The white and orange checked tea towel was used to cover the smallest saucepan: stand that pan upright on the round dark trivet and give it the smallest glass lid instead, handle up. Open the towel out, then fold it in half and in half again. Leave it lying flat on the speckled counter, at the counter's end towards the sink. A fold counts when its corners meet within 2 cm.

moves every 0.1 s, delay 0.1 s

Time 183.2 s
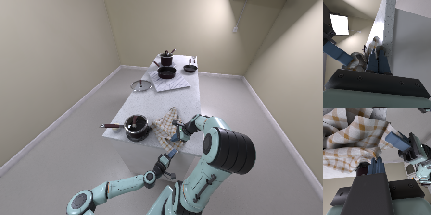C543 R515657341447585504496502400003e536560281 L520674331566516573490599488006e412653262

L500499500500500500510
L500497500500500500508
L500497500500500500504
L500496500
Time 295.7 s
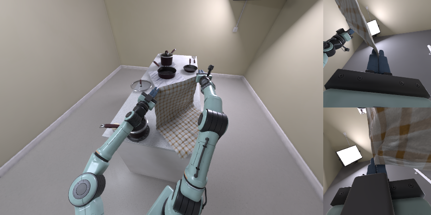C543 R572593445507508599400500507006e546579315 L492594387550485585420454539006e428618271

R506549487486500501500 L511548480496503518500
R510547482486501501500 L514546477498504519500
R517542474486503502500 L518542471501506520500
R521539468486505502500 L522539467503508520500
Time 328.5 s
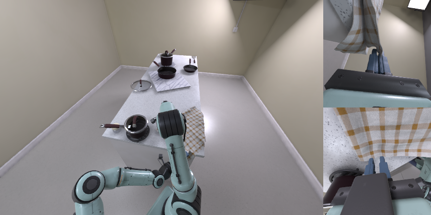C543 R496670364484598486566500425016e506572309 L538664324580511559509401507005e432616272

R495497488 L509482510
R496498490 L508485508
R497499494 L505490506
hold
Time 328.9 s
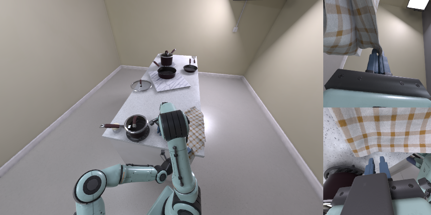C543 R494669360484598486566500425016e507570306 L542659327580511559509401507005e435612272

hold
hold
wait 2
R500501499 L500495501
R499502498 L499490503
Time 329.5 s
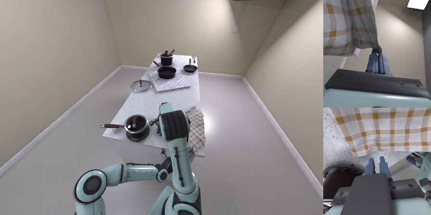C543 R494669360484598486566500425016e507570306 L542658328580511560509401507005e435612272

R498504497 L499483505
R498506497 L498480506e497490495
R497507496 L499478507e497490494
R498507496 L498477507
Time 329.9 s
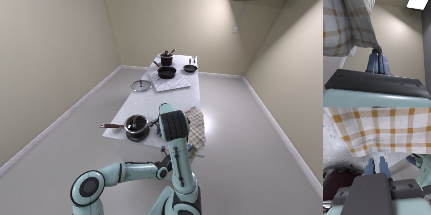C543 R493671359484598486566500425016e507570306 L541653329580511560509401507005e435609271

R497506496 L498477507
R498506496 L498477507
R498505497 L499479506
R498505498 L499483505
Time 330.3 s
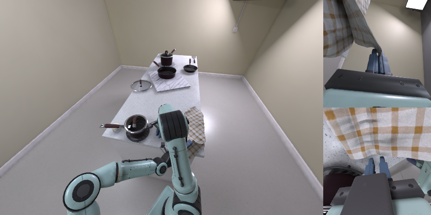C543 R492673358484598486566500425016e506571306 L541644332580511560509401507005e434604268

L500489503
hold
hold
hold
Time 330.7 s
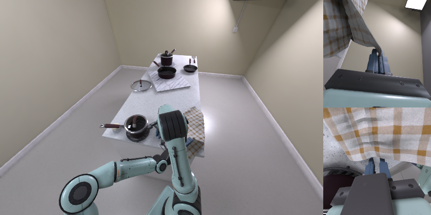C543 R492674357484598486566500425016e506571306 L541641333580511560509401507005e434602267

hold
R503498502
R506496505
R510496509
R511497511
R511501510
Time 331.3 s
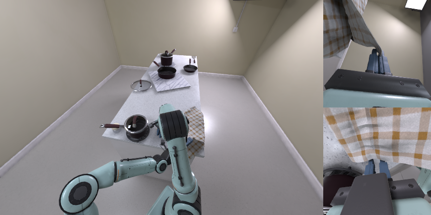C543 R495673360484598486566500425016e507571307 L541641333580511560509401507005e434602267

R510503509
R507507506
R504509504
R502510502
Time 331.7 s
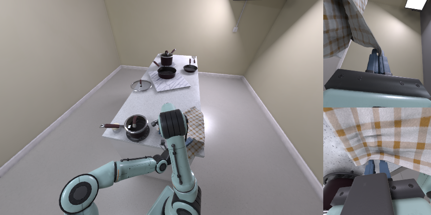C543 R498674362484598486566500425016e506573310 L541641333580511560509401507005e434602267

R501509501
R501506500
hold
hold
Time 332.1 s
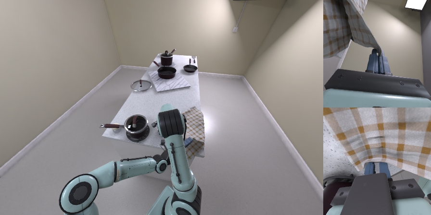C543 R498677362484598486566500425016e506574311 L541641333580511560509401507005e434602267

hold
R498501503 L499497501
R496501506 L498494502
R493501510 L497490504
R492501511 L497490504
R492501511 L497489504
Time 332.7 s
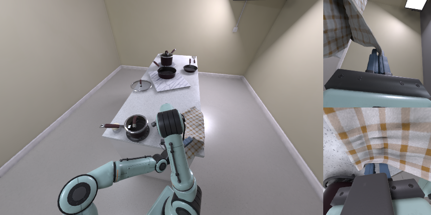C543 R497677364484598486566500425016e504575312 L540640333580511559509401507005e433602267

R493501510 L498491503
hold
R497501504 L500497502
L500499501
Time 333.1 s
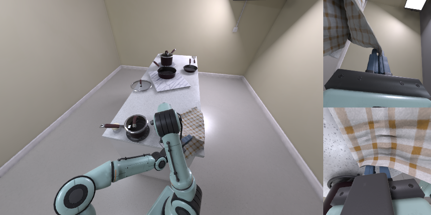C543 R495677367485598486566500425016e502577314 L540636334580511560509401507005e433600265

hold
hold
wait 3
L501507497
L501514494
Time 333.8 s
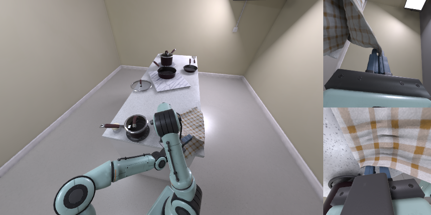C543 R494677368484598486566500425016e502577314 L540636334580511560509401507005e433600265

L503522491
L503526489
L503528488e501515509
L503529488
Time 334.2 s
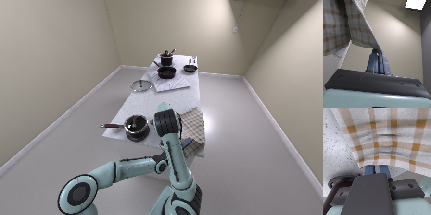C543 R494677368484598486566500425016e502577314 L540643331580511560509401507005e434603268

L502529489
L501529489
L501528490
L500528491
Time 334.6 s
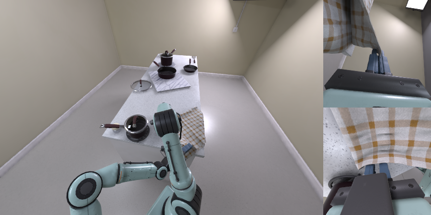C543 R494677368484598486566500425016e502577314 L541653327580511560508401507005e434609271

L499527492
L499527492
L498527492
L498526492
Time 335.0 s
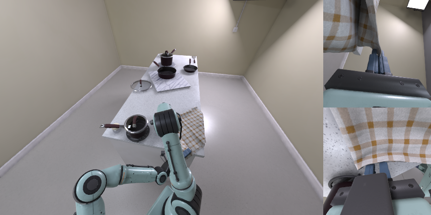C543 R494677368484598486566500425016e502577314 L541661325580511560509401507005e434614272

L498524493e498521505
L498520495
R499499500 L499514497
R499497499 L499507498
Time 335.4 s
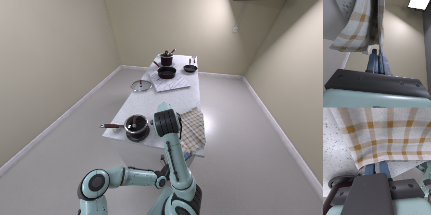C543 R494677368484598486566500425016e502577314 L540670322580511560509401507005e434621274

R496496497 L498502498
R494495494 L496501497
R489495491 L494501496
R488494490 L493501495
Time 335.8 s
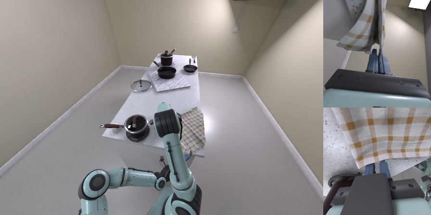C543 R493675366484598486566500425016e502576312 L539672321580511560509401507005e433622274

R489489492 L492500494
R493482496500500500506 L492500494
R498477502e502494492 L492500494
R502476508500500500517 L493501496
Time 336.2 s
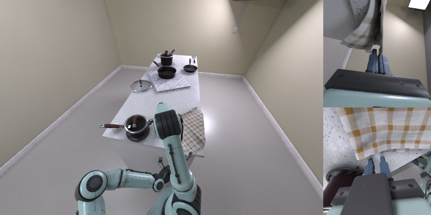C543 R490671364484598486566500425022e503573309 L537672319580511560509401507005e430621273

R506482517 L495500497
R508489523500500500511 L497500498
R509495524 L498500498
R508498521
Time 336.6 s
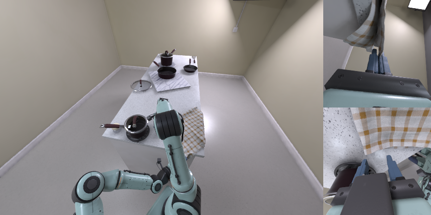C543 R491665370484598486566500425050e502575311 L535672318580511559509401507005e429621272

R504499513
R502500507 L499500500
hold
hold
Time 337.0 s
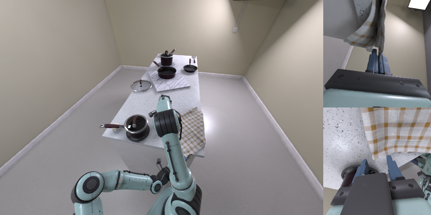C543 R493665374484598486566500425050e502577314 L535672318580511559509401507005e429621272

hold
R500504501
R501509502
R502515503
R502518503
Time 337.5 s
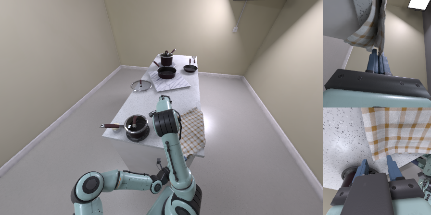C543 R493666375484598486567500425050e501577314 L535672318580511560509401507005e429621272

R502518503
R501516502
R500514501
R500513500
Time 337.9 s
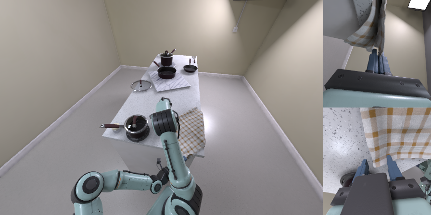C543 R494672375484598486567500425050e500581317 L535672318580511560509401507005e429621272

R500511500
R500509500
R500506500
hold
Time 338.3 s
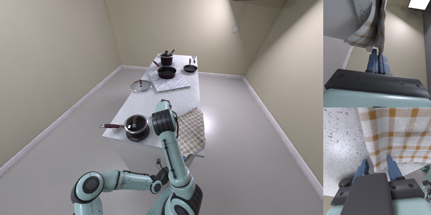C543 R494676375484598486566500425050e499582318 L535672318580511560509401507005e429621272

hold
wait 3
R500501500
R500502500500500500488
R502502498
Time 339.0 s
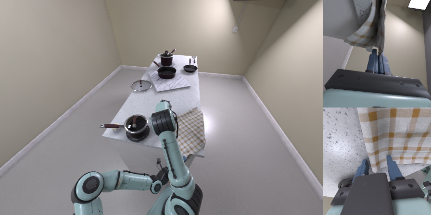C543 R494677375484598486566500425045e499582319 L535672318580511560509401507005e429621272

R503502496500500500480
R505502495
R505502494500500500490
R506502493500500500490
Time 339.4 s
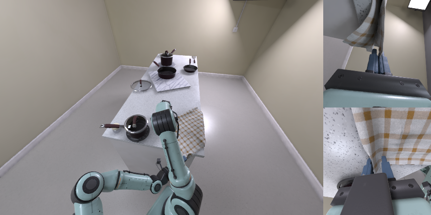C543 R495677374485598486566500425016e500581318 L535672318580511560509401507005e429621272

R505502493500500500492
R505502493499500500492
R505502494
R504502495499500500495
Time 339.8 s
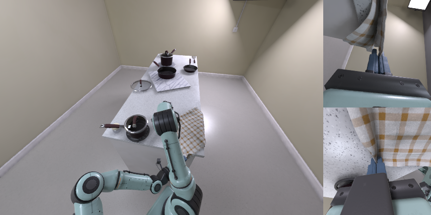C543 R497677372485598486566500425005e501579317 L535672318580511560509401507005e429621272

hold
hold
hold
hold
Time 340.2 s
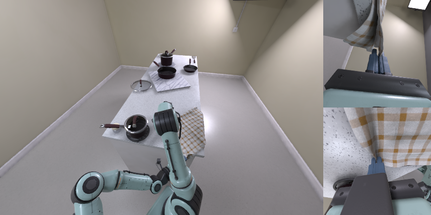C543 R497677372484598486566500425003e502579317 L535672318580511560509401507005e429621272

hold
hold
hold
R499502502 L499500502
R497501504 L498500504
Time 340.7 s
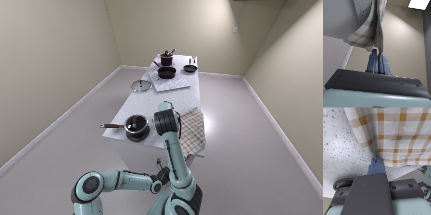C543 R497677372484598486566500425003e502579317 L535672318580511560509401507005e429621272

R494500507 L496500506
R492500508 L496500507
R492499508 L496500506
R493499507500500500510 L497500505
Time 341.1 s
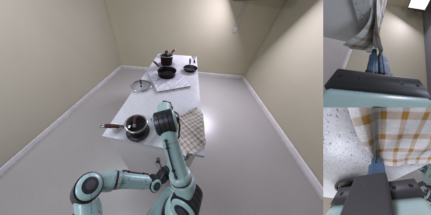C543 R496676374485598485566499425003e500581318 L533672320580511560509401507005e428621271

R494498506500500500508 L498500503
R495498506500500500509 L499500502
R495496505 L500498502
R494493504 L501496502
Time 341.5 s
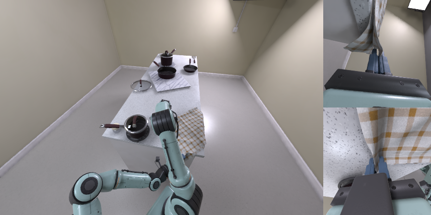C543 R493676376485598485566499425022e499582319 L533672321580511560509401507005e427621271

R493487499 L504491503
R493481495500500500497 L507486504
R493479491 L510480506
R494482487 L511476508
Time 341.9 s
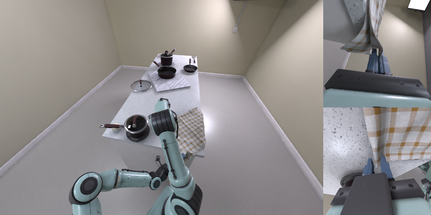C543 R491671375485598485566499425019e500580316 L534668322580511559509401507005e429618271

R496490483 L510472509e507482497
R498497481e504488485 L509470510
R500502479e504489486 L507468511
R500504479500500500497e505489487 L508469511
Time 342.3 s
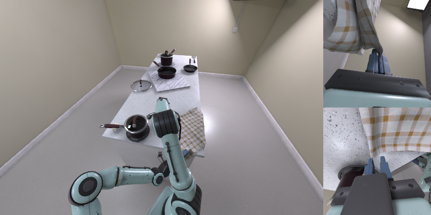C543 R490668370485598486566499425019e501575311 L537659325580511560509401507005e431611270

R500504479e507489487 L507469511
R501505480e508490488 L507469511
R503507481e508492490 L505470512
R505509482e508494493 L503472511501500500500
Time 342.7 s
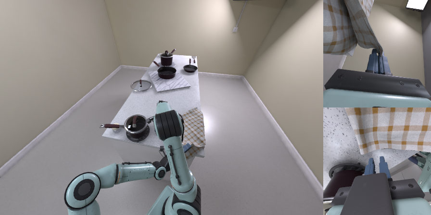C543 R490669363485598486566499425016e504572307 L540649329580511559509401507006e433605268

R506510485e506495495 L501475511
R506509488e505496497 L499480509
R504506492e503498498 L499487506
Re501499499
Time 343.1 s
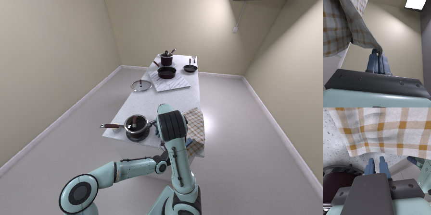C543 R492672358485598486566499425016e506570306 L540640333580511560509401506006e433602267

hold
hold
hold
hold
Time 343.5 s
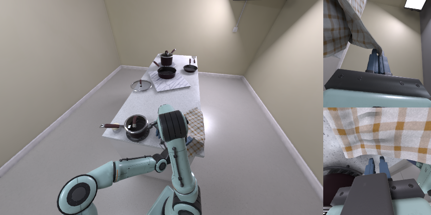C543 R492673357485598485566499425016e506570306 L540639333580510560509401506006e433602266

hold
hold
R505500502
R509499503
R514499505
